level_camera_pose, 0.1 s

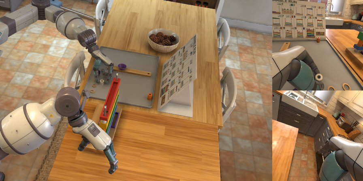R -12 1057 832, 0 100 0, 85 0 -52, 119, tips 21 -14 152, 30 130 154, 6 130 155. L -30 1323 1582, -4 82 -57, -100 0 7, 11, tips 22 -36 154, 23 -79 155, 9 -54 93. Base. Camera 1345, 8 65 75, 99 -12 0
R497764458500600500585500448119t500500500i500500500m500500500 L492831645496582443400500507011t500500500i500500500m500500500 B500500500

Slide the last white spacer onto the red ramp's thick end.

L493831645496582443400500507000t499494500i500505500
